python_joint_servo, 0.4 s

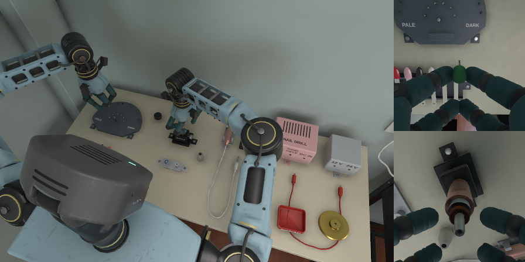R joints 98 4 -102 70 -78 83 -95, 501 32 104, 0 0 -100, 94 -35 0, 31, tips 19 -24 109, 19 24 109, -19 23 109, -19 -23 109. L joints 136 62 -124 108 -69 91 -49, 439 291 215, 0 0 -100, 0 -100 0, 8, tips 18 12 130, 19 -12 131, -19 -6 130, -19 6 130. Torso joints 618. Base. Camera -12 -194 901, 53 19 -83, 31 -95 -2
right.servo_j([1.716, 0.072, -1.777, 1.224, -1.367, 1.441, -1.664])
right.gripper.move(0.031)
right.move_thumb(0.019, -0.024, 0.109)
right.move_index(0.019, 0.024, 0.109)
right.move_middle(-0.019, 0.023, 0.109)
right.move_ring(-0.019, -0.023, 0.109)
left.servo_j([2.365, 1.078, -2.165, 1.893, -1.209, 1.584, -0.861])
left.gripper.move(0.008)
left.move_thumb(0.018, 0.012, 0.130)
left.move_index(0.019, -0.012, 0.131)
left.move_middle(-0.019, -0.006, 0.130)
left.move_ring(-0.019, 0.006, 0.130)
torso.move(0.618)
base.move(0.000, 0.000, 0.000)

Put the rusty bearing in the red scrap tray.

right.servo_j([1.709, 0.074, -1.782, 1.225, -1.374, 1.431, -1.666])
right.gripper.move(0.026)
right.move_thumb(0.019, -0.021, 0.107)
right.move_index(0.019, 0.019, 0.107)
right.move_middle(-0.019, 0.019, 0.107)
right.move_ring(-0.019, -0.019, 0.107)
left.gripper.move(0.000)
left.move_thumb(0.018, 0.004, 0.127)
left.move_index(0.017, 0.002, 0.125)
left.move_middle(-0.019, 0.006, 0.124)
left.move_ring(-0.019, -0.006, 0.124)
